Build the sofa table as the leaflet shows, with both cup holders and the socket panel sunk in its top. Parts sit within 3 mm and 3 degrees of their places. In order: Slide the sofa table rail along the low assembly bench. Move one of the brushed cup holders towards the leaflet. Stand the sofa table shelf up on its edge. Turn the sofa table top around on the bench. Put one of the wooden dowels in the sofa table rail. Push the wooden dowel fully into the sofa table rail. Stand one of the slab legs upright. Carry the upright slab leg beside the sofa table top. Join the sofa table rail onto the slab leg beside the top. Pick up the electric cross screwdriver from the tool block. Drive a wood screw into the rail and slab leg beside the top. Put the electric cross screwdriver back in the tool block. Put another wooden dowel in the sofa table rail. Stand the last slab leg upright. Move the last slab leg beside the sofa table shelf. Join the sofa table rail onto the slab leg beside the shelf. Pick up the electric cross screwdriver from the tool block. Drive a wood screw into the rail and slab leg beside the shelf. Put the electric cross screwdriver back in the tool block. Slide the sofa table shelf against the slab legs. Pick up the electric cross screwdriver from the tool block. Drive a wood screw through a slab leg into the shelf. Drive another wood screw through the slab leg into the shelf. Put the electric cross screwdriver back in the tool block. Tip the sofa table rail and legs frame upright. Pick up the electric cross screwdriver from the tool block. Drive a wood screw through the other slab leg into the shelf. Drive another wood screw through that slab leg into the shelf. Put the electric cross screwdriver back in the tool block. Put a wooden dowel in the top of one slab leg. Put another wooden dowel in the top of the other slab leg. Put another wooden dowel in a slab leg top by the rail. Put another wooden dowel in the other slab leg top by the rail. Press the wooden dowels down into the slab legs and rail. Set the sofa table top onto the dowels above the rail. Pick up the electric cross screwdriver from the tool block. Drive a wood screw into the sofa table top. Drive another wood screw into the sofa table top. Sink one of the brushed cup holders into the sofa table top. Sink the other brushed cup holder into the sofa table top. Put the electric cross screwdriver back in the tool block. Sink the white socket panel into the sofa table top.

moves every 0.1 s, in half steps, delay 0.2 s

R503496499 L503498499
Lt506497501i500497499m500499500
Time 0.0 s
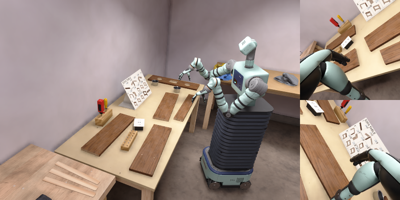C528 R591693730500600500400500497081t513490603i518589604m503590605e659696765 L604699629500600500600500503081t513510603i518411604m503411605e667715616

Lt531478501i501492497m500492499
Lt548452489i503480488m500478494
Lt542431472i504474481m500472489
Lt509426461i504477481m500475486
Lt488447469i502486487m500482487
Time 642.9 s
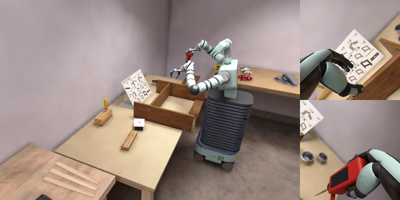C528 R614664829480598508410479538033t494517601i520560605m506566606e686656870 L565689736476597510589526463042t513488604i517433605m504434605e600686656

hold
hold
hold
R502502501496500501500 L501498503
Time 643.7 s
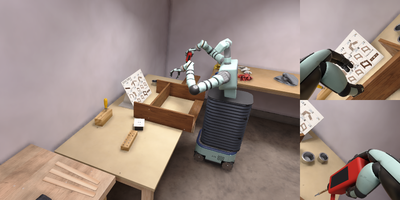C528 R613665829480598505410480539033t494517601i520560605m506566606e687657871 L565690737476597510589526463042t513488604i517433605m504434605e600686657

R486546506469504505500 L496512520
R483550507467504506500 L494514519501500498500
R483552507467504506500e514572502 L494512517
R484552505465504505500 L494512517499500497500
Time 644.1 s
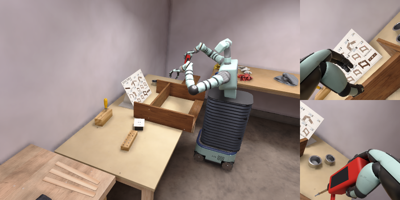C528 R610674830477596486412486545033t494518601i520560605m506566606e690667873 L563693740478597509590524463042t513488604i517433605m504434605e599688660

R482552505465504505500 L494514519
R482552505467506506500 L494514519501502498500
R484554503467506506500 L494514519501502498500
R484554503464504507500 L494514517499500497500
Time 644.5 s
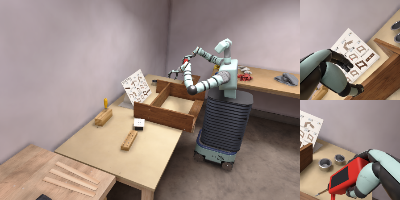C528 R605687831473588461414495550033t494518601i520560605m506566606e694682873 L561697745480598508590522463042t513488604i517433605m504434605e598691665

R482554505464504507500 L494514517
R482556505467506506500e511574472 L494514519
R482556503467504506500 L494514519501500498500
R482554503465504505500 L494514517
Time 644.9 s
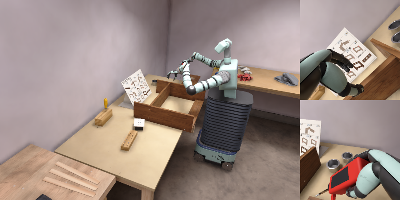C528 R600699831467573440416506553033t493518601i520559605m506566606e699697870 L560701749482598508590520462042t513488604i517433605m504434605e597693669

R482556503465506505500 L494514517499500497500
R482556503465506505500 L494514519
R482556503465504505500 L494514519
R482556503467504506500 L494514517501500498500
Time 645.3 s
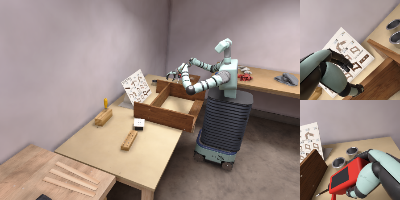C528 R596712832462553424417517553033t493518601i520559605m506566606e701712863 L558705754484598507591518462042t513488604i517433605m504434605e597695673

R482554503467506506500 L494514517499502497500
R483556501467506506500 L493514517
R483558501467506506500e483548448 L494516517501500498500
R480560502471504505500 L497518516
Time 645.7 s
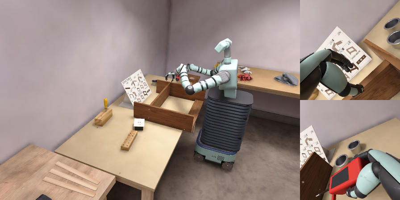C528 R591725833458529414418528550033t493518601i520559605m506566606e702723854 L556709758485599506591516461042t513488604i517433605m504434605e596697678

R482564503478504503500 L498522514501500498500
R485558501485504501500 L499524510
R489548501489502501500 L502522507
R494536500 L503516505
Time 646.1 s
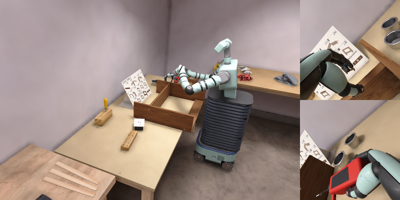C528 R586739833454507411418535545032t493518601i520559605m506566606e698732843 L554714762487599506591515461042t513488604i517433605m504434605e596699681

R496522501 L504512501
R498508499
L503498499
hold
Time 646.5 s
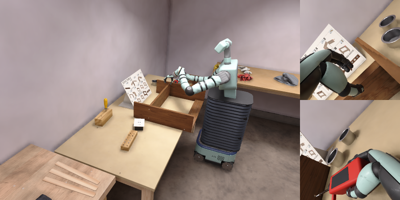C528 R584748834454502411418537544032t493518601i520559605m506566606e694734839 L555719764487599506591514461042t513488604i517433605m504434605e597702682

hold
hold
hold
hold
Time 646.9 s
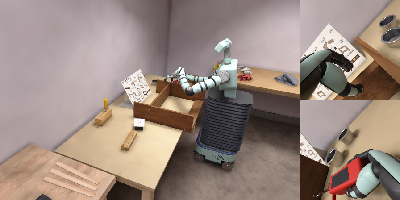C528 R584749834454503411418537544032t493518601i520559605m506566606e694734838 L555719764487599507591515461042t513488604i517433605m504434605e597702682

hold
L505502504
R502494501 L508506509
L509512518
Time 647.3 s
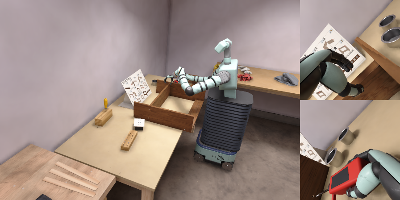C528 R584749834454503412418537544032t493518601i520559605m506566606e694734838 L555719764487599507591515461042t513488604i517433605m504434605e597702682

L513520523
L513524523
L511526518499500502500
L509530511
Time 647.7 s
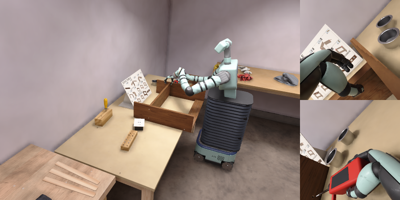C528 R584749834454503412418537544032t493518601i520559605m506566606e694734839 L556723768487599507591514461042t513488604i517433605m504434605e598704685

L506532506
L504532501
L502530501
L504520501
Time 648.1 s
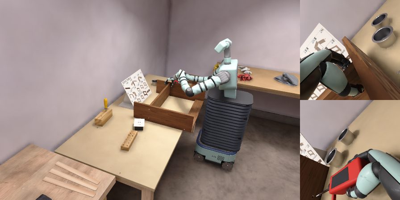C528 R584749834454503411418537544032t493518601i520559605m506566606e694734839 L558730771486599506591515461042t513488604i517433605m504434605e600707687

L505512504
L505508504
L504504501
hold
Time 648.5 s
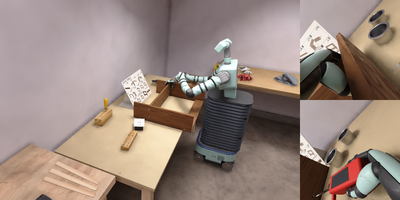C528 R584749834454503412418537544032t493518601i520559605m506566606e694734839 L558735772486599506591515461042t513488604i517433605m504434605e601710688

hold
hold
Lt500495500i501505500m500505500
hold
Li500505500m500505500
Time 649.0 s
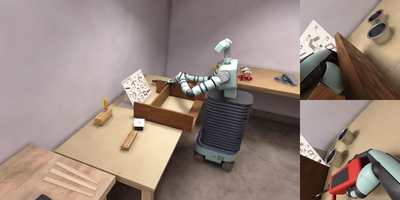C528 R584749834454503411418537544032t493518601i520559605m506566606e694734839 L558736772486599506591515461042t513488604i517433605m504434605e601710688

Lt500496500i500505500m500505500
Li500505500m500505500
Lt500497500i500505500m500505500
Lt500497500i500505500m500505500
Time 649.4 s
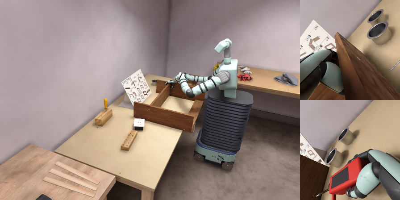C528 R584749834454503411418537544032t493518601i520559605m506566606e694734839 L558736772486599506591515461031t513483604i518439605m504440605e601710688

Lt500496500i500505500m500505500
Li500505500m500505500
Lt500496500i500505500m500503500
Lt500496501i500501500m499500500
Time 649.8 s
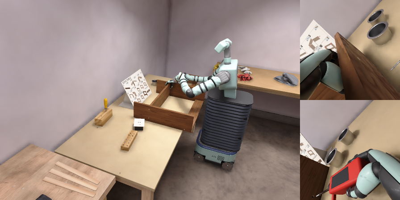C528 R584749834454503411418537544032t493518601i520559605m506566606e694734839 L558736772486599506591515461021t513480604i518446605m504446605e601710688

Lt500496500
Lt500492498i499508498m500505498
Lt503474489i499521492m501512495
Lt506461477i498530483m501518491
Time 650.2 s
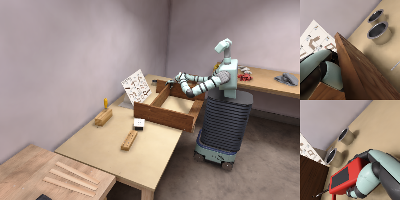C528 R584749834454503411418537544032t493518601i520559605m506566606e694734839 L558736772486599506591515461017t513476605i518447606m503446606e601710688

Lt507458472i497532480m501518490
Lt506457471i495533480m501519490
hold
hold
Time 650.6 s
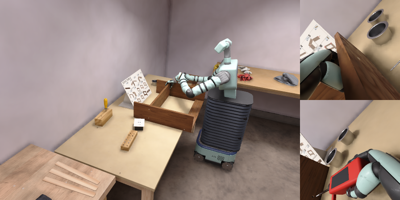C528 R584749834454503412418537544032t493518601i520559605m506566606e694734839 L558737772487599506591515461012t513474604i518449605m501449605e601710688

Lm504519490
hold
hold
Lt506463479i498529484m501517492
L503496499501500503500t504468484i498525487m501514493
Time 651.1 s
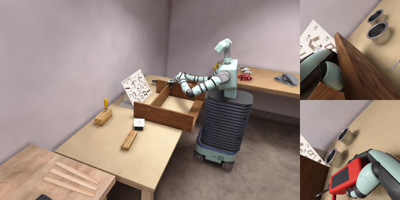C528 R584749834454503412418537544032t493518601i520559605m506566606e694734839 L558736772487599506591515461012t512474604i518449606m503449605e601710688

L503496499501500504500m501515493
L503496499501500504500t505464480i498528485m502516492
L503496499503500505500t504467484i498526487m501514493
hold
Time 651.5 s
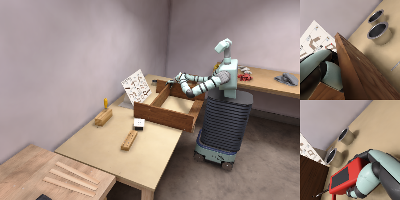C528 R584749834454503411418537544032t493518601i520559605m506566606e694734839 L558736772485599507591516461013t513474604i518449606m503449606e601710688

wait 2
L503496499501500503500
hold
L503496499501500504500
hold
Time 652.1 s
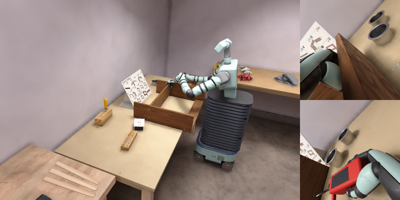C528 R584749834454503411418537544032t493518601i520559605m506566606e694734839 L558736772484598508590518461013t513475604i518450606m505449606e602711687

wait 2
L503496499501500503500
hold
L503496499501500504500
hold
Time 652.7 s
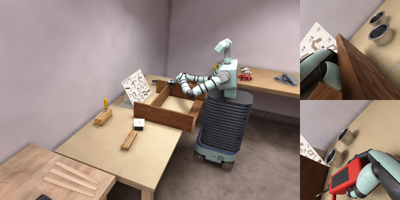C528 R584749834454503411418537544032t493518601i520559605m506566606e694734839 L558736772482598508590519461013t513475604i518450606m505449606e602711687

L503496499501500503500
hold
Lt505465481i499526486m499515493
Lt507459475i498530482m499517491
Lt506464481i499527486m500515493
L501496498501500504500t505467483i499525487m500514493
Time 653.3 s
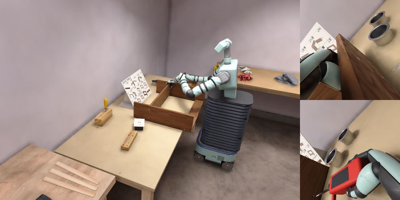C528 R584749834454503412418537544032t493518601i520559605m506566606e694734839 L558736772482598508590520461013t512475604i517450606m503449606e602711687

hold
L503496499503500505500
Lt505466483i499524488
hold
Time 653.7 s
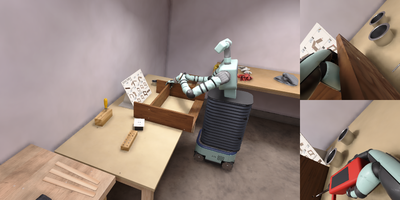C528 R584749834454503411418537544032t493518601i520559605m506566606e694734839 L558736772481598508590521461013t513475604i517450606m505449606e602711687

hold
R502494494497500501500
R499494489
R497494484
